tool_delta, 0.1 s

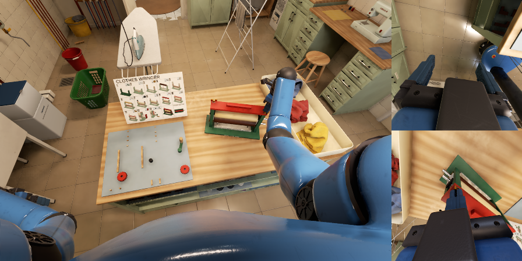R 387 690 568, -1 100 0, -73 0 -68, 3. L -710 776 102, 0 100 0, 99 0 17, 94. Base. Head -10 58. Camera 1753, 0 85 53, 100 0 0

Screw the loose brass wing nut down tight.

R500500499500500502513 L500500500 B500500500 E500500
